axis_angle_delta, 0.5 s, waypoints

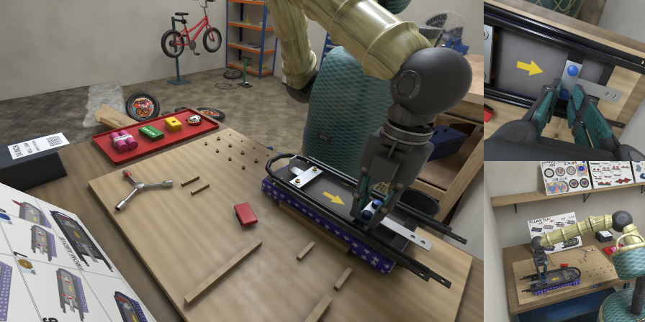R 573 331 95, -1 0 -100, -8 100 0, 23. Camera 978 428 415, -55 -62 -56, -77 64 5

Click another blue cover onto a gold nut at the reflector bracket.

position: -0.8 -2.0 2.1; rotation: -0.99 0.06 -0.09 0.1; gripper: 2.8
